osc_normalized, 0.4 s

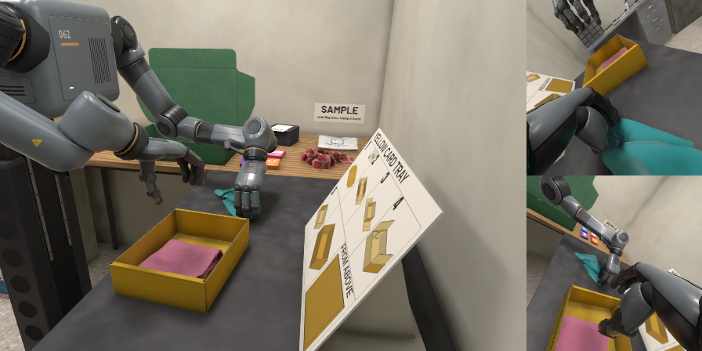R 400 -183 165, 12 20 -97, 49 84 24, 62, tips 17 8 124, 27 86 125, 6 86 125, -16 87 121. L 502 23 18, 1 -4 -100, 1 100 -4, 19, tips 17 -28 124, 25 -63 124, 6 -64 124, -14 -63 121. Base. Camera 680 -813 444, -14 92 -35, 99 16 1

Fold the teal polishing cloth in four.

[0.000, 0.000, 0.000, 0.000, 0.000, 0.000, -0.29, 0.000, 0.000, 0.000, 0.000, 0.000, 0.000, 0.000, 0.000, 0.000, 0.000, 0.000, 0.000, 0.001, -0.015, 0.004, 0.000, 0.000, 0.000, 0.41, -0.005, 0.044, -0.002, 0.005, -0.054, 0.000, 0.000, -0.046, 0.000, -0.004, -0.067, -0.001, 0.000, 0.000, 0.000]
